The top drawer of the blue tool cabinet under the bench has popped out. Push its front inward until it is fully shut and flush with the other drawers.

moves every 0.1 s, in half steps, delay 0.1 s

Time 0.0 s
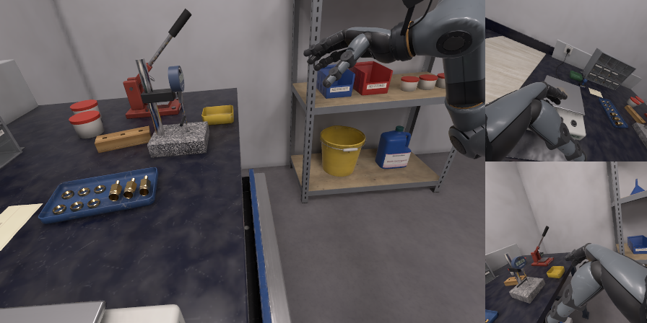C533 R538536391417555506494479598096t517487622i529606624m506607625r482607621e635583388 L489535254482554582594486530096t517513622i529394624m506393625r482393621e555572171

hold
R492508498504496498500
R478520496510492493500
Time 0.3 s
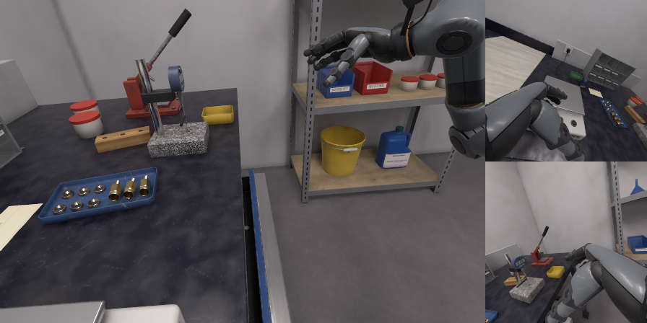C533 R538536391417555506493479597096t517487622i529606624m506607625r482607621e635583388 L489535254482554582594486530096t517513622i529394624m506393625r482393621e555572171

R465536494517486486500
R455550492523482483500
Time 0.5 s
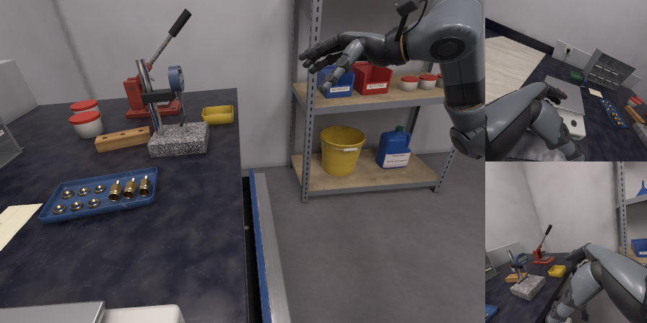C533 R535539391418558506489474596096t517487622i529606623m506607625r482607621e635583387 L489535254482554582594486530096t517513622i529394624m506393625r482393621e555572171

R453560489525478482500
R454564486525478482500
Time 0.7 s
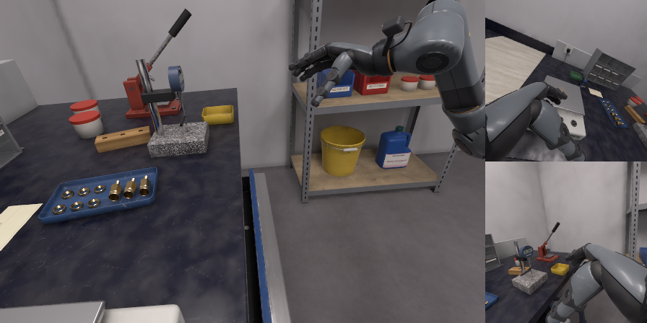C533 R530545390422563505480467592096t517487622i529606623m506607625r482607621e637583387 L489535254482554582594486530096t517513622i529394624m506393625r482393621e555572171

R459568483523476483500
R463574481523476483500
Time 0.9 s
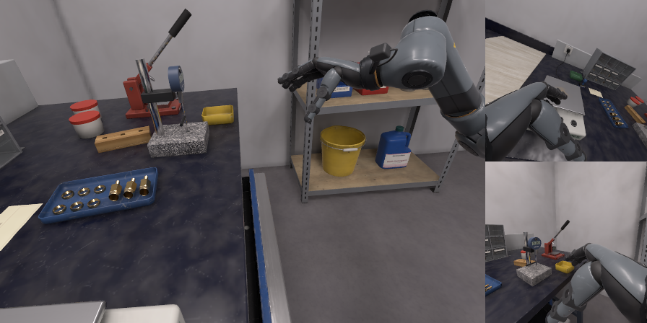C533 R524554388427568505467459585096t517487622i529606623m506607625r482607621e639582386 L489535254482554582594486530096t517513622i529394624m506393625r482393621e555572171

R469578480523476483500
R474580477524474485500
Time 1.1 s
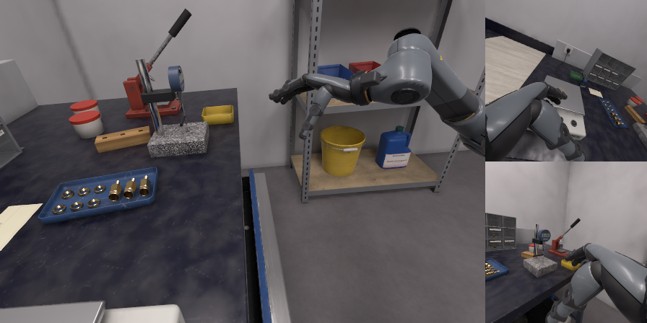C533 R522561386430572505460455580096t517487622i529606623m506607625r482607621e640582386 L489535254482554582594486530096t517513622i529394624m506393625r482393621e555572171

R480584472522474486500
R487590468522472486500
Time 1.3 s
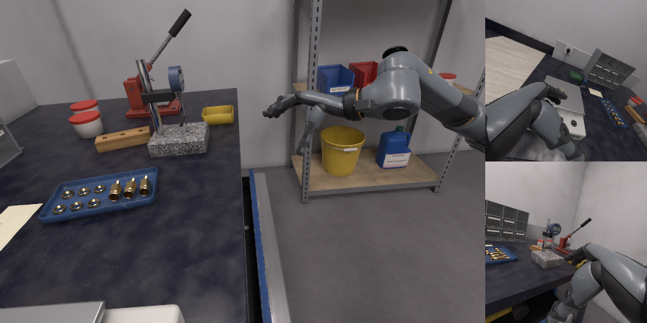C533 R519572383435576505447451569096t517487622i529606623m506607625r482607621e644582385 L489535254482554582594486530096t517513622i529394624m506393625r482393621e555572171

R495594466521472484500
R502594462520472487500
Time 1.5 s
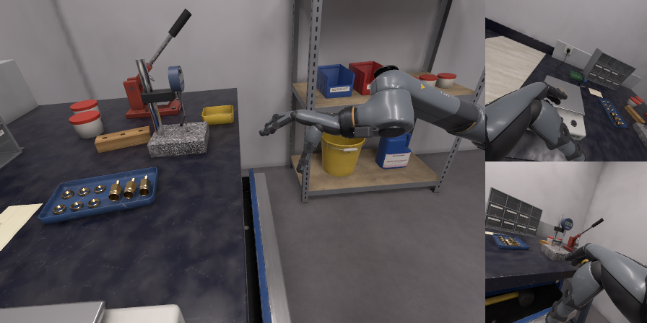C533 R518580380438578505440449561096t517487622i529606623m506607625r482607621e645581384 L489535254482554582594486530096t517513622i529394624m506393625r482393621e555572171

R511594458518472488500
R519594456517472489500
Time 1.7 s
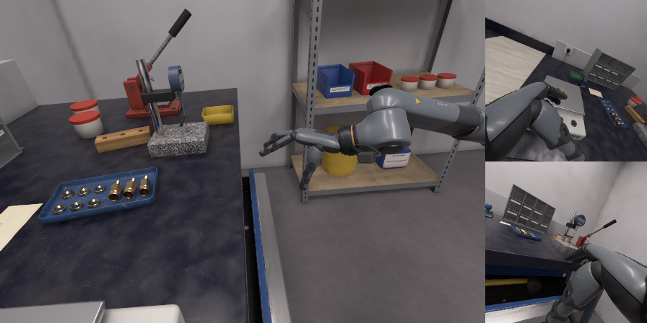C533 R518590376441581505432448551096t517487622i529606623m506607625r482607621e649580383 L489535254482554582594486530096t517513622i529394624m506393625r482393621e555572171

R528592455515474490500e537508476
R533590455514474492500e540532460
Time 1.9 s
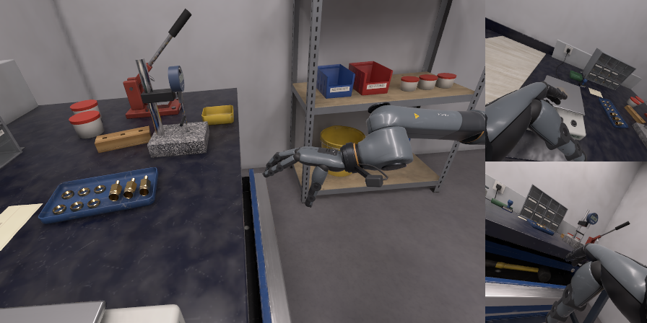C533 R521600371445583504425448540096t517487622i529606623m506607625r482607621e652579382 L489535254482554582594486530096t517513622i529394624m506393625r482393621e555572171

R535584452512474493500e540528460
R539582450511474494500e538512466
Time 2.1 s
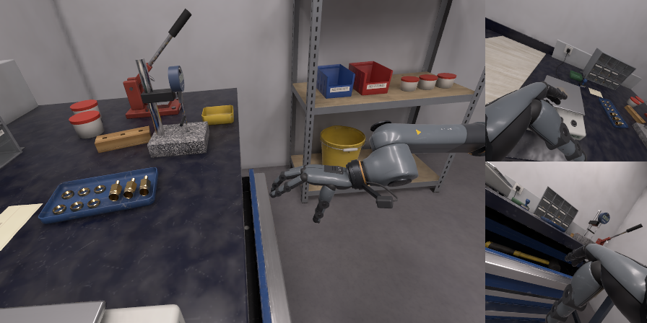C533 R526612365447585503419448527096t517487622i529606623m506607625r482607621e659584376 L489535254482554582594486530096t517513622i529394624m506393625r482393621e555572171

R539582450511472494500e531490481
R537580451511470494500e516472500
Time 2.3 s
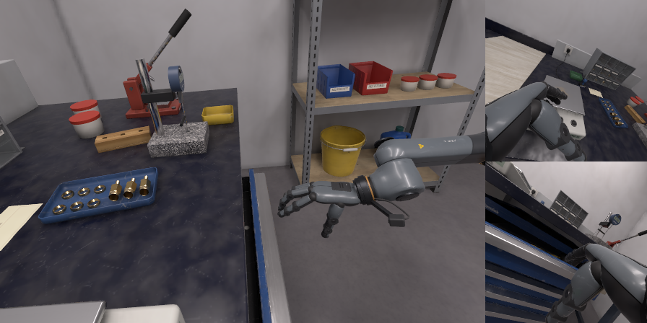C533 R529619361448585502417448520096t517487622i529606623m506607625r482607621e661584374 L489535254482554582594486530096t517513622i529394624m506393625r482393621e555572171

R523566458512472496500e494464523
R504544473508476498500e474466537
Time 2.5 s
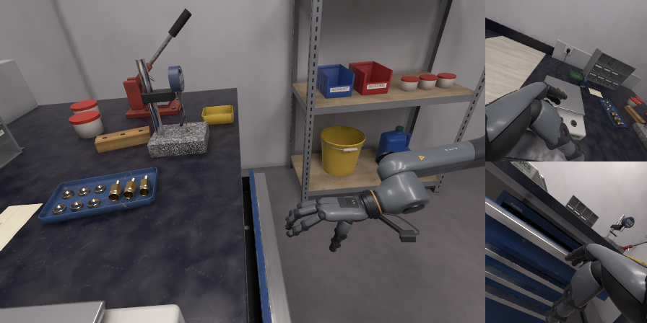C533 R533629355449586501414449505096t517487622i529606623m506607625r482607621e662580375 L489535254482554582594486530096t517513622i529394624m506393625r482393621e555572171

R485520485505482497500e463480536
R472506495e463502524
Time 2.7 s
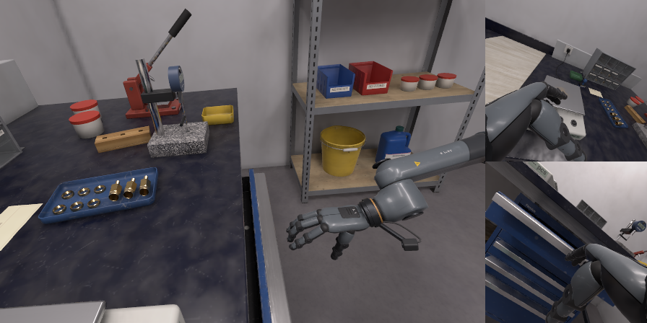C533 R532632353450586499414450498096t517487622i529606623m506607625r482607621e659578378 L489535254482554582594486530096t517513622i529394624m506393625r482393621e555572171

R467500497
R468498499
